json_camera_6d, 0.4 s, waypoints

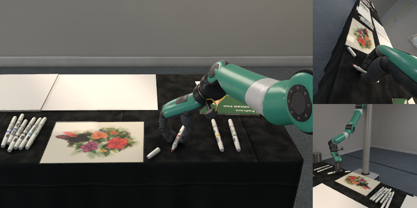R 64 102 1060, 4 78 62, -94 -18 29, 16, tips 21 41 153, 30 78 154, 6 76 154. Camera 1388, 0 -86 -51
{"arm": {"position": [0.064, 0.102, 1.060], "rotation": [-0.337, 0.596, -0.729, -0.941, -0.180, 0.287], "gripper": 0.016, "thumb": [0.021, 0.041, 0.153], "index": [0.030, 0.078, 0.154], "middle": [0.006, 0.076, 0.154]}}

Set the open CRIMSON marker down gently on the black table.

{"arm": {"position": [0.064, 0.104, 1.060], "rotation": [-0.336, 0.596, -0.729, -0.941, -0.177, 0.289], "gripper": 0.008, "thumb": [0.021, 0.042, 0.153], "index": [0.030, 0.072, 0.154], "middle": [0.006, 0.074, 0.155]}}
